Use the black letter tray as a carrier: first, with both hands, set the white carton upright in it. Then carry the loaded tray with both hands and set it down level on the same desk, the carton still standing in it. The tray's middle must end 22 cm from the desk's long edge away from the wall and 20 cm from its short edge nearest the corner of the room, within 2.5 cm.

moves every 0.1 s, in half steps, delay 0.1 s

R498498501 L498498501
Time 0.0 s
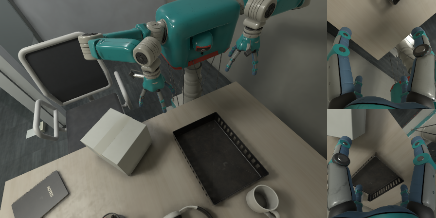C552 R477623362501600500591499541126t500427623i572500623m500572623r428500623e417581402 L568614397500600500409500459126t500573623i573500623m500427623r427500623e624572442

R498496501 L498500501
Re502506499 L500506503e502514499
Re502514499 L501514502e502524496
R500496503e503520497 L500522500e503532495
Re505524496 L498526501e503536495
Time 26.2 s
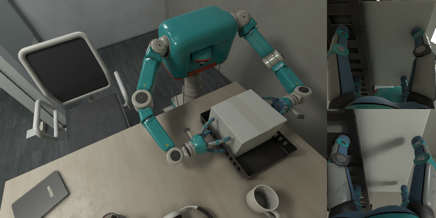C552 R539661337591500541529428436126t500425622i573500623m500573623r424500621e456641377 L600662365409500458529429436126t500573623i577500622m500423621r427500623e647664460

R512464511501498492500t500506502e500488497 L483462499i493500503
R512474511t500507503r508500504 L483472499i492500503m500511504
R513482512r509500504 Li491500504m500512505
Rt500507503r510500504 L484484500i491500504m500512505
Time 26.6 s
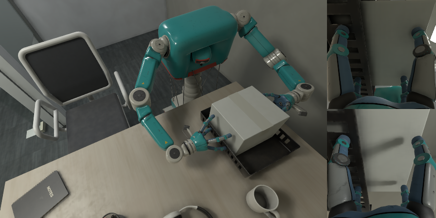C552 R539658338591500541529428437126t500425623i573500623m500573623r424500622e455638376 L600658365409500458529428437126t500573623i576500622m500423621r427500623e648663460

Rt500508503 Li490500504m500513505
R514488509r511500504 Li489500504m500514505
Rr511500504 Li489500504m500515506
Rr512500504 Li489500504
R515488514t500509502r512500504 Li488500504m500516506
R513488521t500509503r513500505 L483486507i488500504
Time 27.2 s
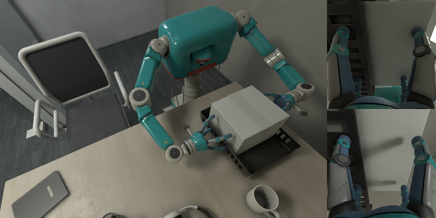C552 R539658337591500541529428437126t500425623i573500623m500573623r425500622e455638376 L600658365409500458529428437126t500573623i575500622m500424622r427500623e648663460

R514490531 L482488519i487500504m500517506
R514490546t500510503r514500505 L482490534m500518506
R513492560r514500505 L481490548
R512492575r515500505 L480488562i486500505m500519506
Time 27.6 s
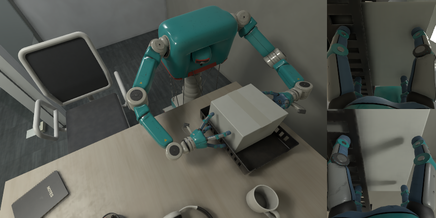C552 R539658343591501541529428437126t500426622i573500623m500573623r425500622e448637378 L600658371409500458529428437126t500573623i575500622m500424622r427500623e652665467

R510492581t500511504 L481490570m500520506
R512494583 L483492568i485500505
R512496577r516500505 L483496563m500520506
R513502563t500511504r516500506 L483502550i484500506m500521506
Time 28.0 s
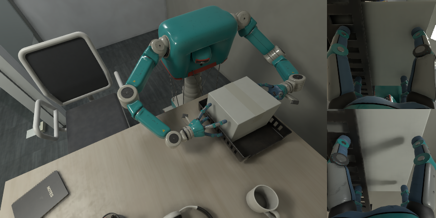C552 R539659357591501541529428437126t500426622i573500623m500573623r425500622e438636383 L600659385409500458529428437126t500573623i575500622m500425622r427500623e657669481

R512510550t500512504r517500506 L482510537m500522506
R512516532503498492500 L482514519
R514518519505498493500t500512504r518500505 L483516507i483500506m500522506
R515514514r518500505 L483514502498500510500m500523506
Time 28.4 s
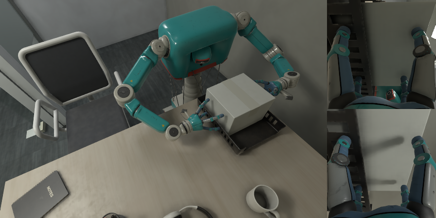C552 R538664364591501541529428437126t500426623i573500623m500573623r425500623e436639384 L600664392409500458529428437126t500573623i575500623m500425622r427500623e657672486

R515508514506498492500 L483508499i482500505
R516506512 L482506497
R516506512r517500505 L480504496498500507500
Rr515500505 L480502496
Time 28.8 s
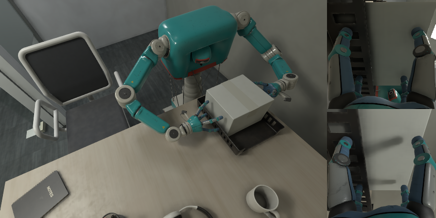C552 R538667364591501540529429436126t500429624i573500623m500573623r430500624e436640384 L600666393409500458530429436126t500573623i570500624m500429624r427500623e657673487

Rt500508503 Li488500503
Rr512500504 Li490500503m500517504
Rt500506502r511500503 Li491500503m500516504
Rt500505502r510500503 L479496497i492500503m500515504
R515496514 L483496499i493500502m500514504
R509496511t500504501r508500502 L487496501i494500502
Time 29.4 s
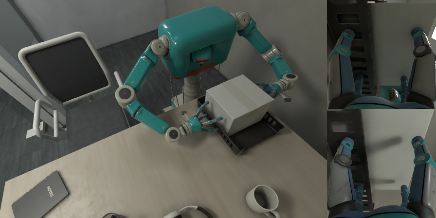C552 R538667364591501540529429436126t500431625i573500623m500573623r431500625e436640384 L601667393409500458529429436126t500573623i568500625m500431624r427500623e657673487

R500496506 L497496505i495500502m500512504
R489496499t500502500r507500502 L509494511i496500502
R475490495r505500502 L522488516i498500501m500508503
R464484492502500499500t500496499r499500500 L531484523500500503500i504500498m500499500
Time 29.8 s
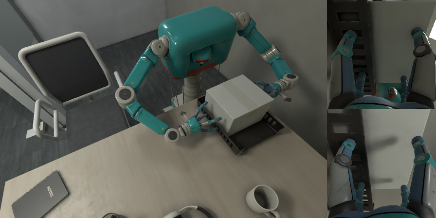C552 R535667363591498541528429435126t500433625i573500623m500573623r437500626e435641385 L603666394409498458531429437118t500573623i565500626m500441628r427500623e657674489

R456472499498500504500t500495498r492500497 L529472533503500497500i507500497m500489496
R452458512497500508500t500495498r491500497 L523456544503500492500i507500497m500487495
R450442528493500514500 L512442553505500488500
R451432535492498515500 L505432560507500483500m500494498
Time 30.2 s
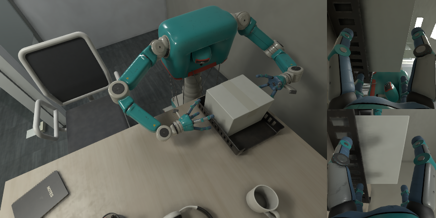C552 R524656366591506541533429437126t500428623i573500623m500573623r428500624e426630389 L608656405409506458526429434126t500573623i572500623m500429624r427500623e665667497

R454432538492498515500 L502430560507500483500
R459440536492500515500 L501438552507500486500e533446538
R470456526495500512500 L500454540505500490500
R480470517498500507500 L500470527503502495500
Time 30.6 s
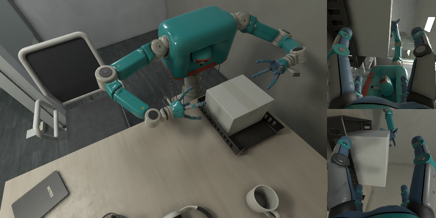C552 R516646372590517541540430441126t500427623i573500623m500573623r428500624e417616397 L609646415410516458520430431126t500573623i572500623m500427623r427500623e672655505

R491484508 L501484513
L500492503
L500496500500500500500
hold
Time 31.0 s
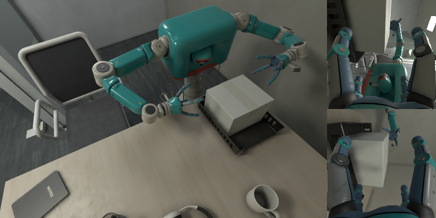C552 R515644373590518541540430441126t500427623i573500623m500573623r428500624e416614398 L609644416410517459518431430126t500573623i572500623m500427623r427500623e673653506

L498498501
hold
R498498501
hold
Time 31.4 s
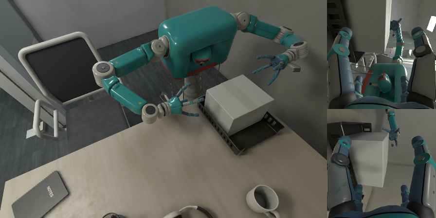C552 R515644373590517541540430441126t500427623i573500623m500573623r428500624e416614398 L609644416410517459518431430126t500573623i572500623m500427623r427500623e673653506

hold
hold
hold
hold
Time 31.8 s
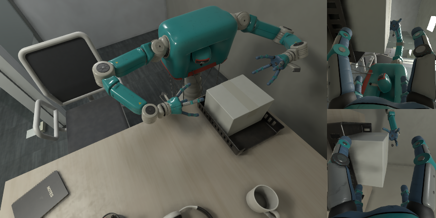C552 R515645373590517541540430441126t500427623i573500623m500573623r428500624e416614398 L609644416410517459518431430126t500573623i572500623m500427623r427500623e673653506

done
